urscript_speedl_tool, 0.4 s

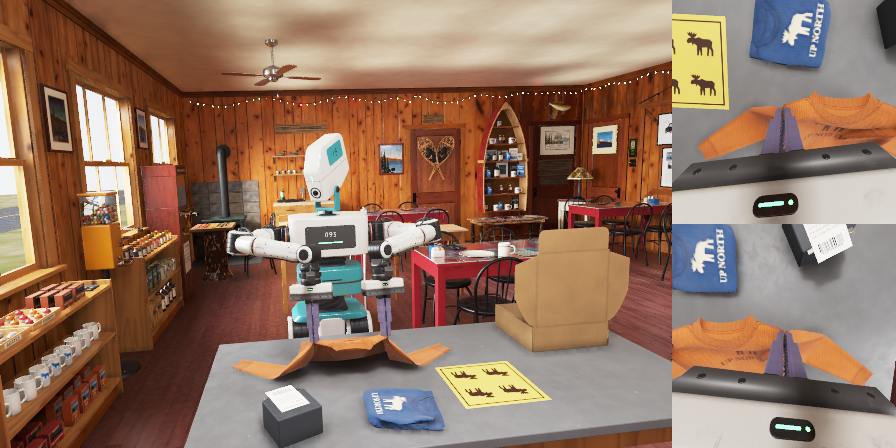R -87 527 1307, 3 98 -18, -100 4 6, 4. L 137 527 1336, 3 98 -19, -95 -3 -31, 4. Base. Camera 672, 0 13 99, 100 4 0

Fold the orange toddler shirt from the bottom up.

speedl(in_tool([-0.013, 0.002, -0.147, 0.03, 0.23, -0.04]), a=5) # right
rq_move(255) # right
speedl(in_tool([-0.014, -0.001, -0.148, -0.03, 0.23, 0.04]), a=5) # left
rq_move(255) # left
set_base([0.000, 0.000, 0.000])
